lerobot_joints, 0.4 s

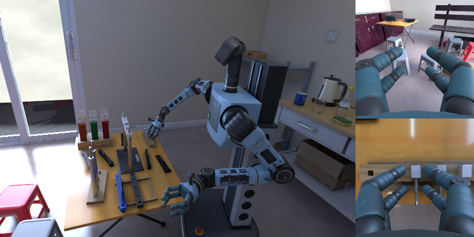R joints 27 83 -69 83 -70 22 -125, 430 -512 511, 46 12 -88, 27 -96 0, 24, tips 19 -20 131, 19 20 131, -19 20 131, -19 -20 131. L joints -53 3 -5 135 85 44 7, 337 354 687, 78 62 -7, 62 -78 0, 35, tips 19 26 131, 19 -26 131, -19 -26 131, -19 26 131. Torso joints 471. Base. Camera 390 944 1303, -10 -91 -40, -99 8 6
{"right_j1.pos": 27.1, "right_j2.pos": 83.4, "right_j3.pos": -69.3, "right_j4.pos": 82.8, "right_j5.pos": -70.5, "right_j6.pos": 21.8, "right_j7.pos": -124.5, "right_grip.pos": 22, "right_thumb_x.pos": 18.7, "right_thumb_y.pos": -20.2, "right_thumb_z.pos": 131.3, "right_index_x.pos": 18.6, "right_index_y.pos": 20.3, "right_index_z.pos": 131.3, "right_middle_x.pos": -18.6, "right_middle_y.pos": 19.8, "right_middle_z.pos": 131.1, "right_ring_x.pos": -18.6, "right_ring_y.pos": -20.0, "right_ring_z.pos": 131.1, "left_j1.pos": -53.1, "left_j2.pos": 3.0, "left_j3.pos": -4.8, "left_j4.pos": 135.2, "left_j5.pos": 85.3, "left_j6.pos": 43.9, "left_j7.pos": 7.3, "left_grip.pos": 32, "left_thumb_x.pos": 18.6, "left_thumb_y.pos": 25.5, "left_thumb_z.pos": 130.7, "left_index_x.pos": 18.6, "left_index_y.pos": -26.1, "left_index_z.pos": 130.8, "left_middle_x.pos": -18.6, "left_middle_y.pos": -25.9, "left_middle_z.pos": 130.6, "left_ring_x.pos": -18.6, "left_ring_y.pos": 26.3, "left_ring_z.pos": 130.9, "t1.pos": 470.6, "forward.pos": 0.0, "left.pos": 0.0, "turn_left.pos": 0.0}

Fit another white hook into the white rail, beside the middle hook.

{"right_j1.pos": 26.0, "right_j2.pos": 80.8, "right_j3.pos": -69.2, "right_j4.pos": 79.7, "right_j5.pos": -68.6, "right_j6.pos": 21.1, "right_j7.pos": -127.4, "right_grip.pos": 22, "right_thumb_x.pos": 18.7, "right_thumb_y.pos": -20.4, "right_thumb_z.pos": 131.3, "right_index_x.pos": 18.6, "right_index_y.pos": 20.7, "right_index_z.pos": 131.4, "right_middle_x.pos": -18.6, "right_middle_y.pos": 19.6, "right_middle_z.pos": 130.8, "right_ring_x.pos": -18.6, "right_ring_y.pos": -20.0, "right_ring_z.pos": 131.1, "left_j1.pos": -53.1, "left_j2.pos": 3.0, "left_j3.pos": -4.8, "left_j4.pos": 135.2, "left_j5.pos": 85.3, "left_j6.pos": 43.9, "left_j7.pos": 7.3, "left_grip.pos": 32, "left_thumb_x.pos": 18.6, "left_thumb_y.pos": 25.5, "left_thumb_z.pos": 130.7, "left_index_x.pos": 18.6, "left_index_y.pos": -26.4, "left_index_z.pos": 130.7, "left_middle_x.pos": -18.6, "left_middle_y.pos": -26.0, "left_middle_z.pos": 130.5, "left_ring_x.pos": -18.6, "left_ring_y.pos": 26.4, "left_ring_z.pos": 130.9, "t1.pos": 470.6, "forward.pos": -0.1, "left.pos": 0.0, "turn_left.pos": 0.0}
